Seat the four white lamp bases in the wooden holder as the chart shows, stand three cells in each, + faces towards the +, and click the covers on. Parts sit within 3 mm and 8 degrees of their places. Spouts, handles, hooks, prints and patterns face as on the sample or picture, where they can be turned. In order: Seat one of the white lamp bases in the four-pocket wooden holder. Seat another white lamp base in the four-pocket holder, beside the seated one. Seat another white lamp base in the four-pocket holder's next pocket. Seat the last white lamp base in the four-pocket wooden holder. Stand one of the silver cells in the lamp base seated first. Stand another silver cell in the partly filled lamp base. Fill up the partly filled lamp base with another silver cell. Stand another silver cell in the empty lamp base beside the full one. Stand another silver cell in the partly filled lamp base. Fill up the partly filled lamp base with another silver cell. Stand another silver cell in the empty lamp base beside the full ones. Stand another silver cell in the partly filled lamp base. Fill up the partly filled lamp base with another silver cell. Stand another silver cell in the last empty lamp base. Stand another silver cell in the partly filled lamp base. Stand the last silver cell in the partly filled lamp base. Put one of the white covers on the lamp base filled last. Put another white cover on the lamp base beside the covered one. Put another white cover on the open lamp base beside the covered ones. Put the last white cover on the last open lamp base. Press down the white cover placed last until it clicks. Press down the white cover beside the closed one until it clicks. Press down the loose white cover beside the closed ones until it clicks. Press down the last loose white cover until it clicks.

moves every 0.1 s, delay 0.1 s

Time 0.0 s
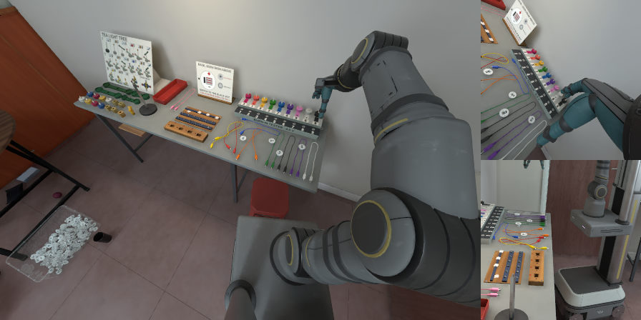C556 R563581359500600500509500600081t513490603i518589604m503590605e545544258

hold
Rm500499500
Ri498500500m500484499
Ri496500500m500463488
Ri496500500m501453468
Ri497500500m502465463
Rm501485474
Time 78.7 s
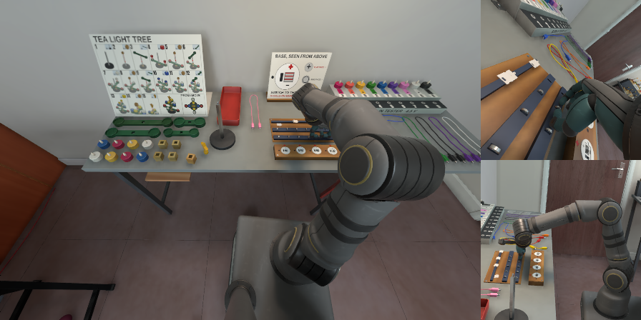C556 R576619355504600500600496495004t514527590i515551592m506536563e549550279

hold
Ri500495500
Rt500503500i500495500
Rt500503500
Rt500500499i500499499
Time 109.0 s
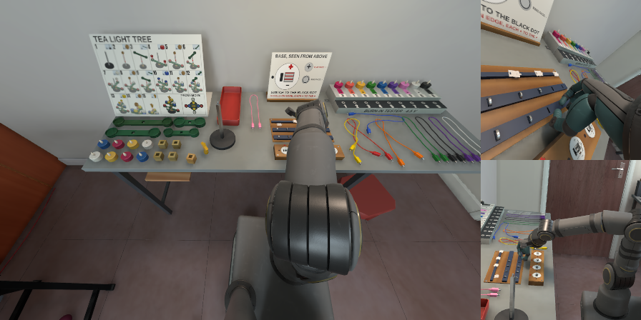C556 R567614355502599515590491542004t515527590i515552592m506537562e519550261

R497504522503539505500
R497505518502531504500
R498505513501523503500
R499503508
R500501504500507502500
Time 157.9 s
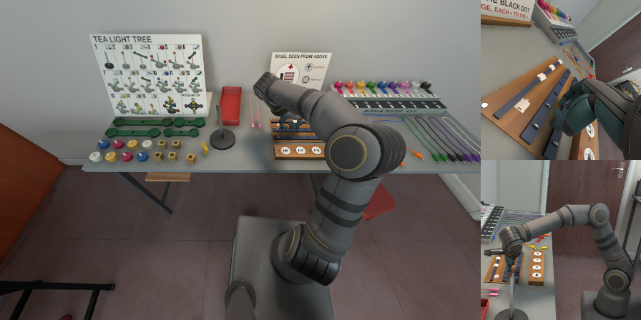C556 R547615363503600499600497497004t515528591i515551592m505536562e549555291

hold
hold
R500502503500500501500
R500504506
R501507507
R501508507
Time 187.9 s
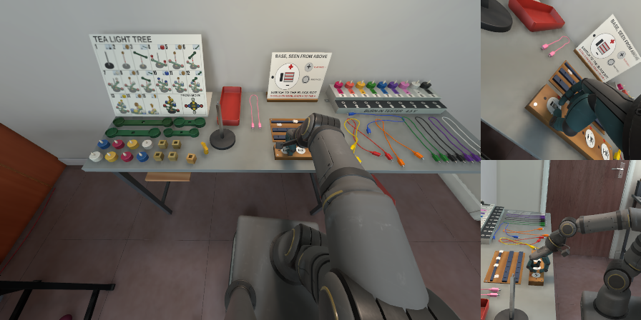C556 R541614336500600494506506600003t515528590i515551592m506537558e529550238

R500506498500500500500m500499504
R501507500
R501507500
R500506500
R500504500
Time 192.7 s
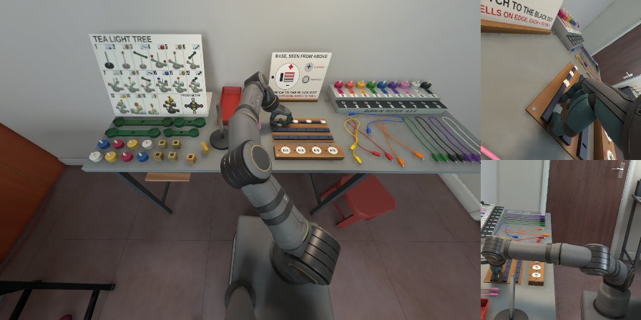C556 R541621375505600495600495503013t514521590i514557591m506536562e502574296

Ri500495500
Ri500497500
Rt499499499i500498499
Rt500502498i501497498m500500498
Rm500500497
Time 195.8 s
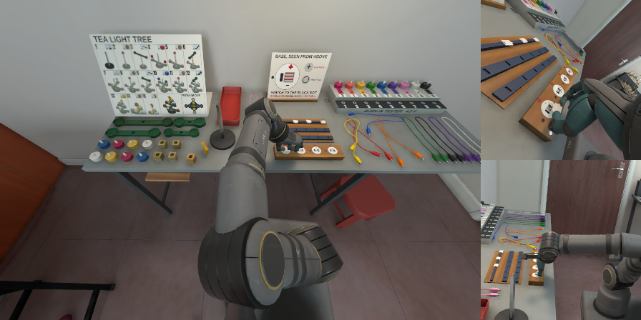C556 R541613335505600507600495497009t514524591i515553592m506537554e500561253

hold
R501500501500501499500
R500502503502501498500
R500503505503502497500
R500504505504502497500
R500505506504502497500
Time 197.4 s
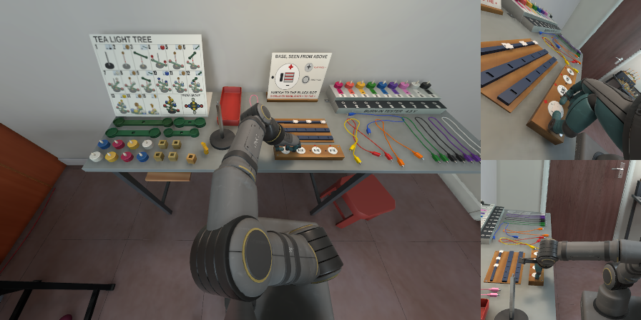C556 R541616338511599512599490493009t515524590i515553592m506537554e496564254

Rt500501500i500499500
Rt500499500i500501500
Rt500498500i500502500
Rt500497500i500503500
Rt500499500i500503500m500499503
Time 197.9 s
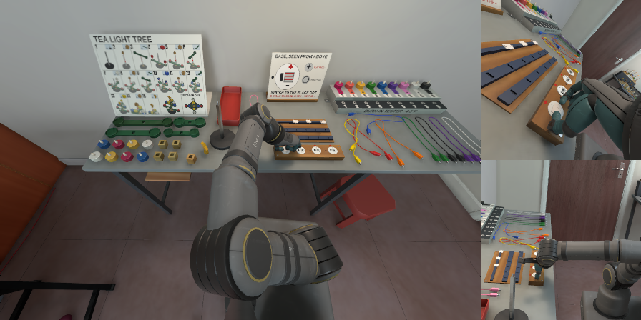C556 R541616338511599512599490493011t515522590i515555592m506537554e496564254

R500499500m500500505
R500497500i500501499m500499506
R501495501500499500500t500501500i500500499m500500505
R503492505500494500500
R506491512499487500500
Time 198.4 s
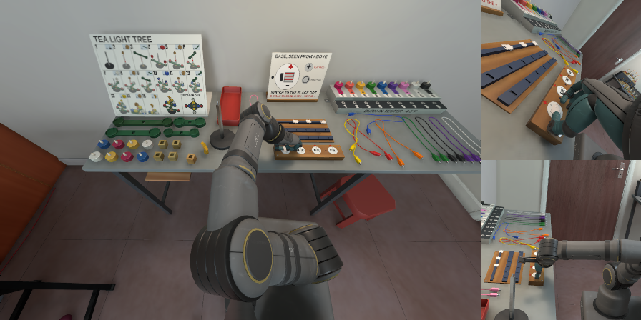C556 R541615338511599512599490494012t514522590i515557591m506536561e496564254

R511493521498476500500m500500501
R515497529497467499500
R518500534496461499500
R519502537496458498500
R519502538497456498500
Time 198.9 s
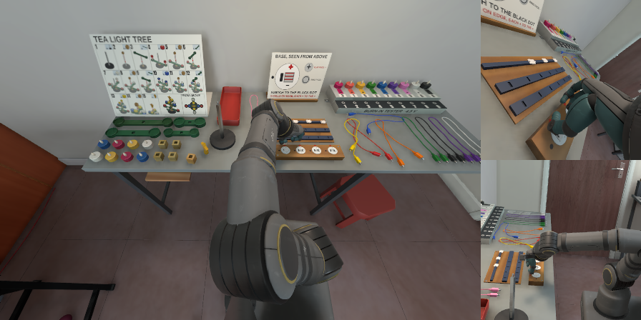C556 R545613347507599512595490530011t515523590i515557591m506536562e503558255

R519502539497456498500
R519502539497455498500
R519503539497456499500
R519503539497456499500
R520503539497456499500
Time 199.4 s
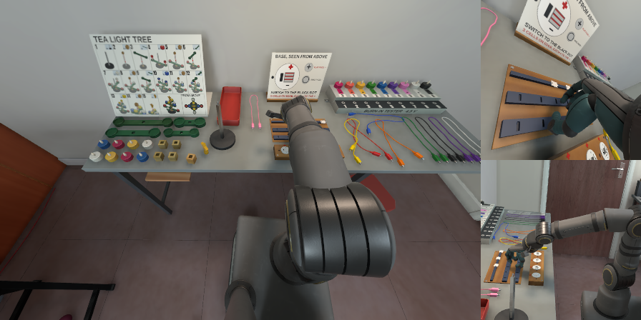C556 R552614362503600509561491579011t515523590i515557591m506536562e523548260

R519503538497457498500
R518503536497459498500
R515503530498466498500
R512502522499475499500
R508501513499485500500
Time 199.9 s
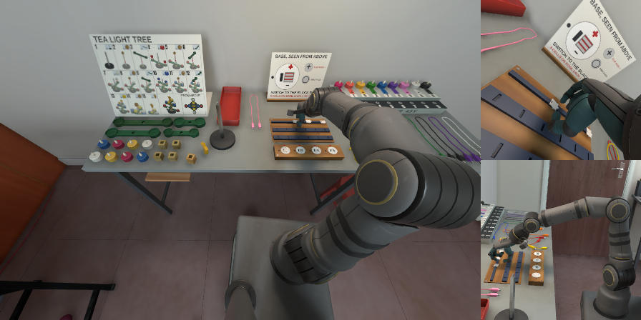C556 R559615375501600505511495599011t515523590i515557591m506536562e551548271

R504500507
R502500503500497500500
hold
R500500500
hold
hold
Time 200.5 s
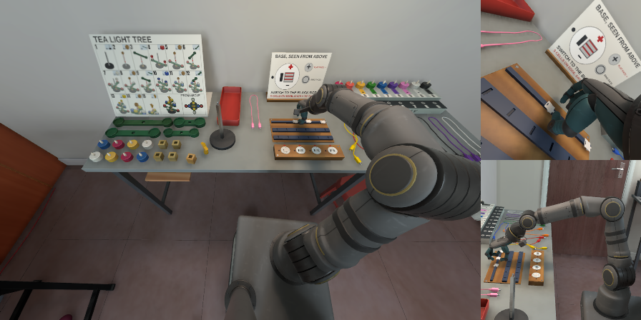C556 R560615378501600505501495600011t515523590i515557591m506536562e558550274

hold
hold
R499500500
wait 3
R499503501500504500500
R497505502500508500500
R496508503500511500500
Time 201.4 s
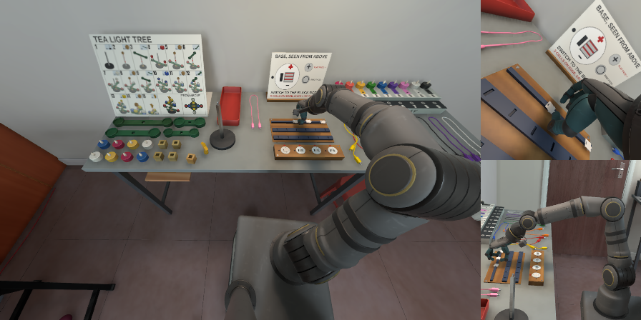C556 R560615378501600505502495600011t515523590i515557591m506536562e557550274

R495509503500511500500
R497509502500509500500
R498509501
hold
hold
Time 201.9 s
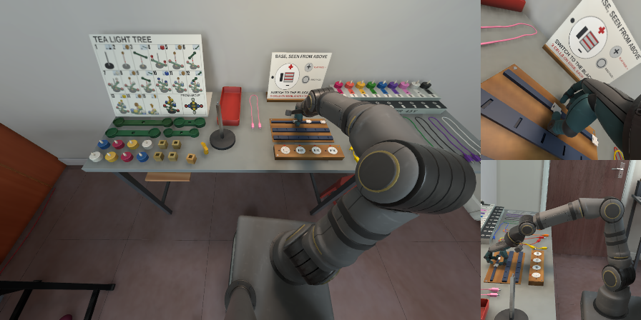C556 R558619379501600505515495599011t515523590i515557591m506536562e554550275

hold
Rt500502500i500498500
Rt500505500i500495500
hold
Ri500495500
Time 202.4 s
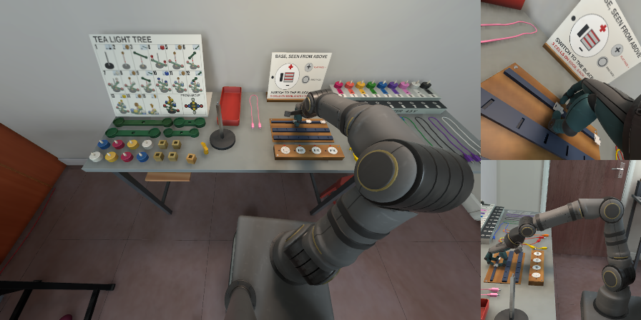C556 R558620379501600505515495599007t515525591i515554591m506536562e554550276

Ri501495500
Rt500498500i500499500
Rt500500499i500498499
Rt500502498i500498498m500500497
hold
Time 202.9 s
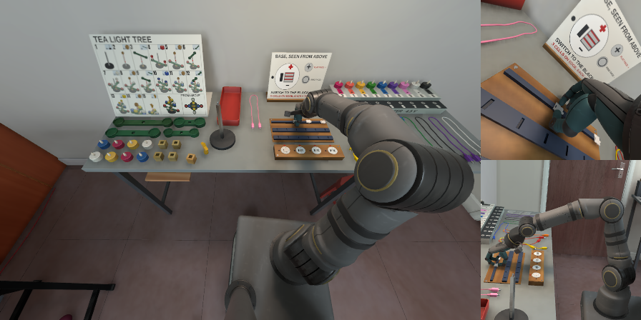C556 R558620379501600505515495599005t514526590i515550591m506536562e554550276

Rt501503499i501496499m500500497
Rm500500497
hold
Rt500504499m500500497
hold
hold
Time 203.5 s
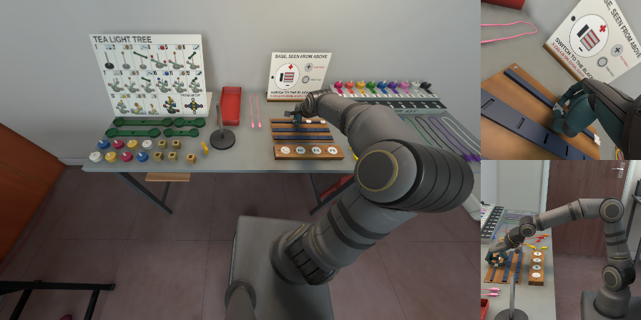C556 R558620379501600505515495599005t515526590i516550592m506536556e554550276

R501498500m500501498
R501495500
R500488498
R500483493
R499483479500498500500
R499488463500497500500
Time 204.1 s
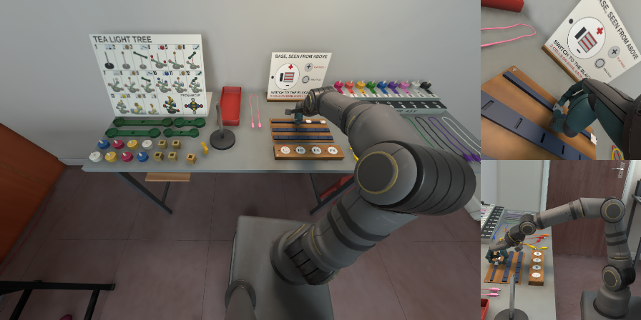C556 R558617378501600505515495599005t515526590i516550592m506537554e553549274

R499495451499496500500
R499499445499495500500
R499500443500495500500
R499498441501495500500
R498497442501495501500
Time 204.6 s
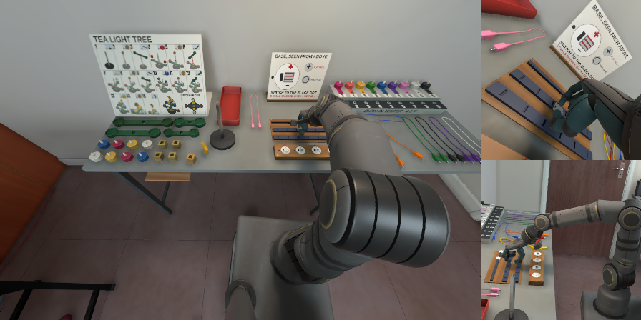C556 R558614360501600504510496599005t515526590i516550592m506537554e532547261

R498497446501495501500
R498498457
R498499468500497501500
R499500481
hold
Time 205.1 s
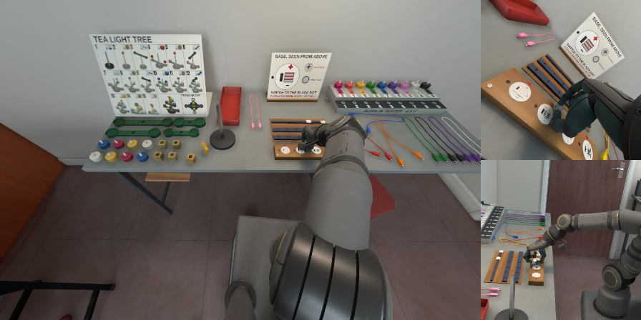C556 R557614341501600506505494600005t515526590i516550592m506537554e518551247

hold
hold
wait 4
R502500500
hold
hold
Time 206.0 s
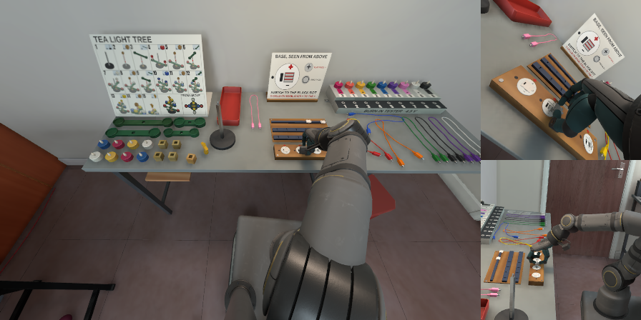C556 R556614338500600505504495600005t515526590i516550592m506537554e517552245

hold
R500500501
R499501501
R497502502
R495504502499501500500
R495505502
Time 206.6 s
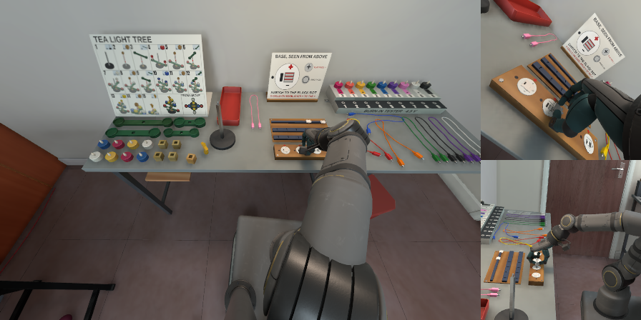C556 R556614338500600505504495600005t515526590i516550592m506537554e517552245

R495505501499502500500
R496505501
R497504501
R498504501
R499504501
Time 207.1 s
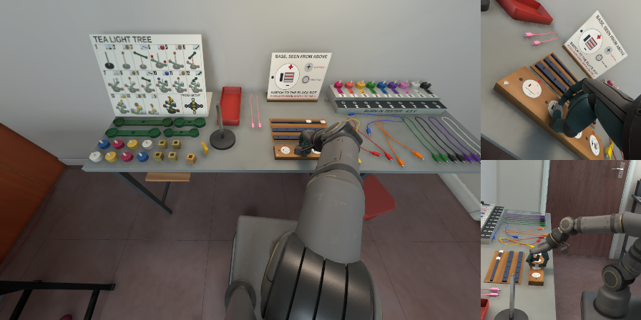C556 R554616339500600504506496600005t515526590i516550592m506537554e516552245

hold
hold
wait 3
R501500501t501503499i500497498
Rt500501500i500499500
Rt500499500i500501500
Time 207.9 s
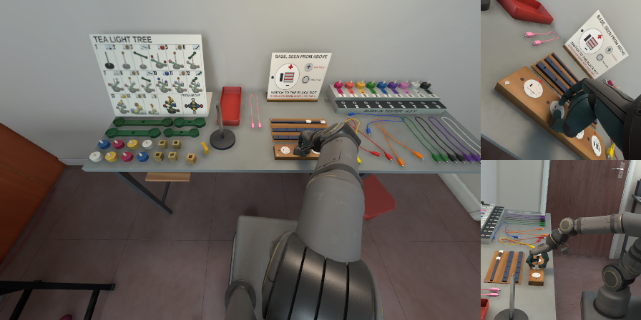C556 R554617339500600504506496600005t515526590i515550592m506537554e517552245

Rt500498500i500502500
Rt500497500i500503500
hold
hold
R500498500
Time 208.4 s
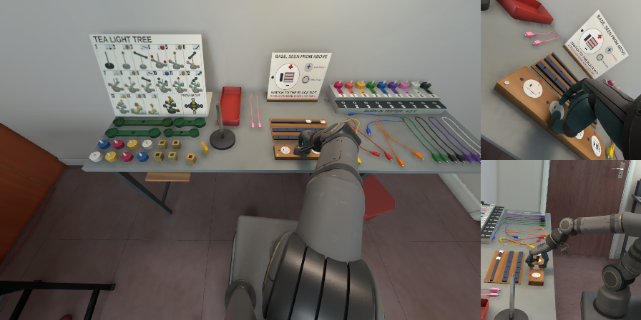C556 R554617339500600504506496600009t515524590i515552592m506537554e517552246

R501495501t500497500i500503500
R503492506t499497500m500500501
R507490513t499500500i499503500m500499504
R513493527500499501500t500501500m500499506
R520497539m500500506
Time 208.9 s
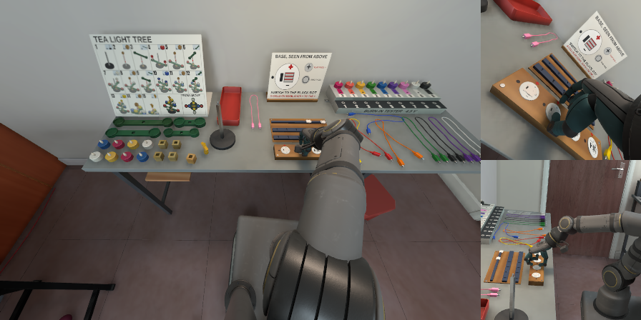C556 R555615340501600504506496600013t514521590i515556592m506537555e517551246

R525501550500498500500
R528503555501498500500m500500502
R529503558m500500502
R529503559502498500500
R528502556
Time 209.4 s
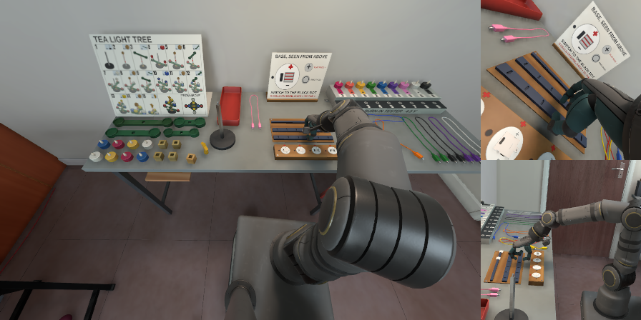C556 R564614358500600503503497600012t514522590i514556592m506537562e536546261

R525502551501498500500
R520502540
R514502528501499499500
R508501516
hold
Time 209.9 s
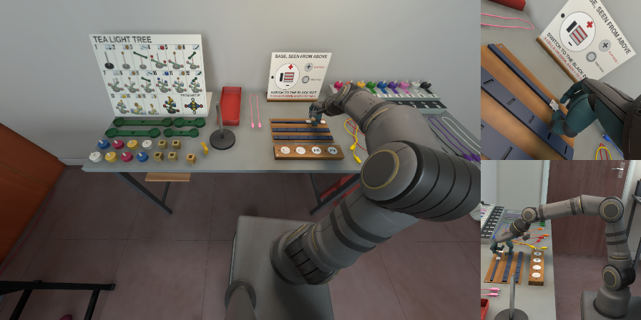C556 R573615376500600504501496600012t514522590i514556592m506537563e556550275

hold
hold
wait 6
R498503501
R496506502
R495509502
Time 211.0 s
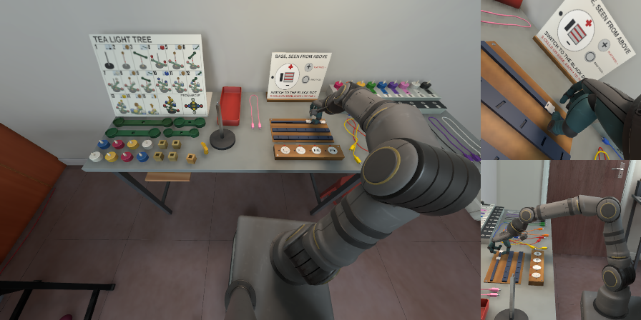C556 R574615378500600505501495600012t514522590i514556592m506537563e557551276

R495510502
R497510502
R499508501
R500505501
hold
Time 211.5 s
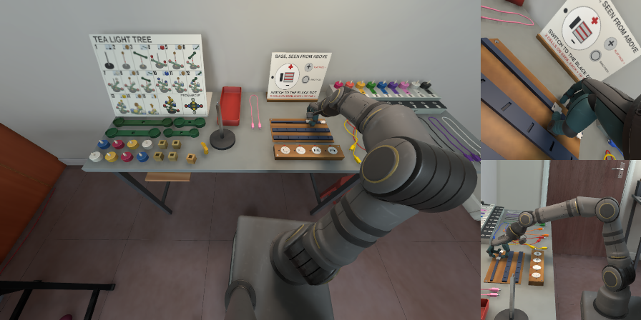C556 R572619379500600505501495600012t514522590i514556592m506537563e558551277

hold
Rt500503500i500497500
Rt500505500i500495500
Ri501495500
Ri501495500
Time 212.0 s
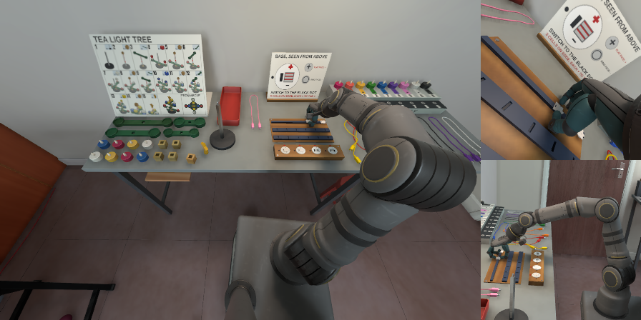C556 R572620379500600505501495600007t514525590i515553592m506537563e558551277

Ri501495500
Rt500498500i500499499
Rt500501499i500497498m500500498
Rt500502498m500500497
Rt501504498i501496498
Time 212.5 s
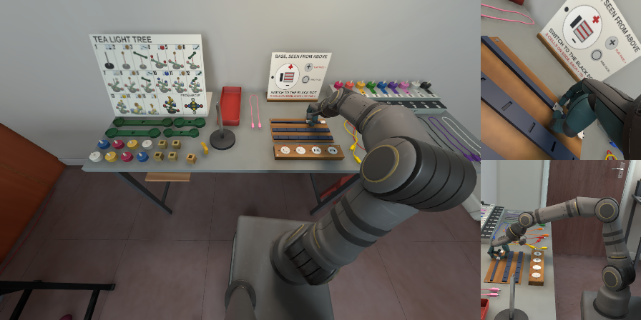C556 R572620379500600505501495600005t514525590i515550591m506537562e558551277

Ri501496499m500500497
hold
Rm500500497
hold
hold
R500498500m500500498
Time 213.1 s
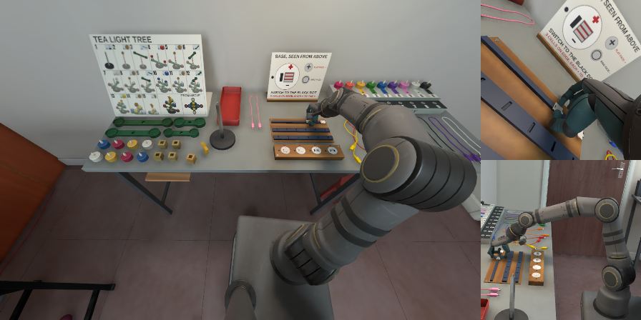C556 R572620379500600505501495600005t515526590i516550592m506537557e558551277

R500495500
R500488498
R500483493500501500500
R500483478
R499488462500502501500
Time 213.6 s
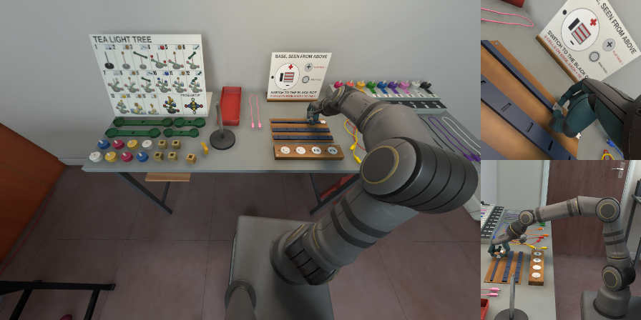C556 R572617378501600505501495600005t515526590i516550592m506537555e556550276

R499493448500503501500
R498498441500503500500
R498500438500503500500e436497467
R499500437500503500500e436503469
R499500441500503500500e442507472
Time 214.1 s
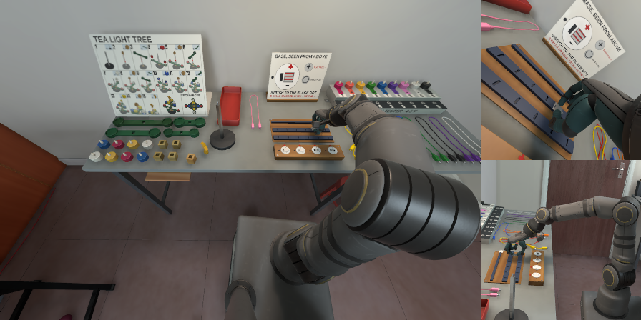C556 R571614359500600505504494600005t515526590i516550592m506537555e539546264

R498500447
R498500459499502500500
R499500471
R500500483499501501500
hold
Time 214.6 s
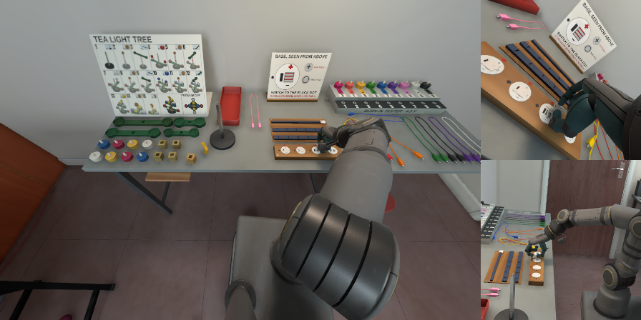C556 R570614340501600506508494600005t515526590i516550592m506537555e521549254

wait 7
R501500500
hold
hold
R500501501
R498502502500500499500
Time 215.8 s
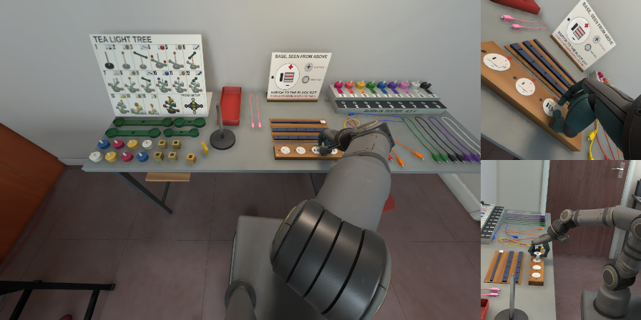C556 R571614338500600505508495600005t515526590i516550592m506537555e520550253

R496503502
R495504502500499498500
R495505502
R496505502
R498505501
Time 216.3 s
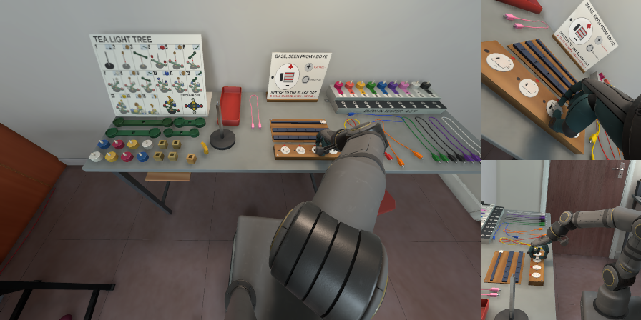C556 R569615338502600505507495600005t515526590i516550592m506537555e519550253

R499505501
hold
hold
hold
R501500500
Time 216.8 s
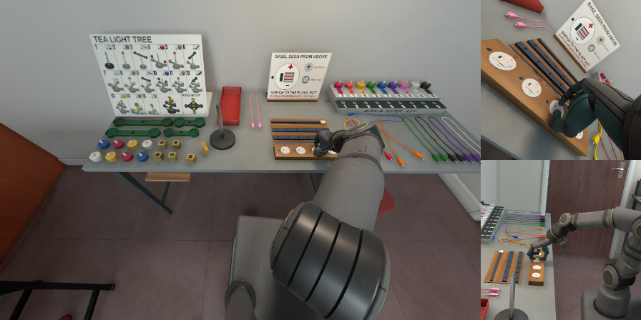C556 R569616339502600505507495600005t515526590i516550592m506537555e520550253

Rt500502499i500497498
Rt500501500i500499500
Rt500499500i500501500
Rt500498500
Rt500497500i500503500
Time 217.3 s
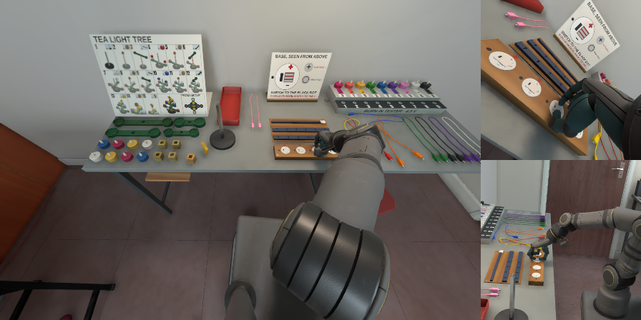C556 R569616338502600505507495600006t515525590i515550592m506537555e520550253

Rt500499500
R500499501
R500497501
R501495501t500498500i500504500m500500501
R503492506t499499500i499504500m500500504
